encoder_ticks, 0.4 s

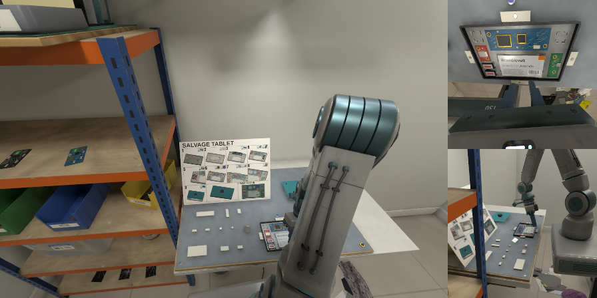R joints 33 24 -4 136 -5 38 -32, 269 -177 59, -30 12 -95, -1 -99 -12, 29. Torso joints 506. Base. Camera 9 136 731, 79 -12 -61, -16 -99 0
2420,2325,2003,3596,1986,2483,1684,29,506,0,0,2048

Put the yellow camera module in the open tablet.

2575,2338,1990,3535,1950,2420,1474,29,506,0,0,2048
